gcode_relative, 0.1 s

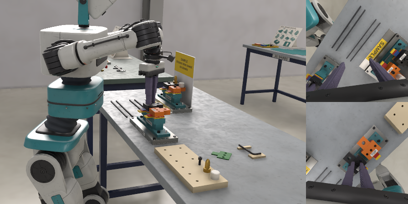R 345 48 125, 0 0 -100, -48 -88 0, 18. L 330 281 152, 0 0 -100, 30 95 0, 87. Base. Camera 455 -1417 546, -6 96 -28, 100 8 5

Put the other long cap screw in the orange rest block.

T1 G91 G1 X4.6 Y-7.6 Z11.1 A0.0 B0.0 C2.0 S28.0
